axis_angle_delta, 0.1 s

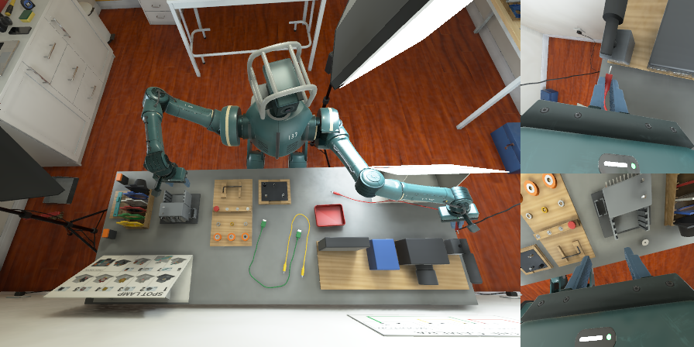R 340 -396 237, 0 0 -100, 0 -100 0, 60. L 431 734 137, 28 46 -84, 5 -88 -46, 10. Base. Camera 655 -5 1143, -38 -6 -92, -6 100 -4

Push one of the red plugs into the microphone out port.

left position: 0.0 0.2 -0.7; gripper: 0.0
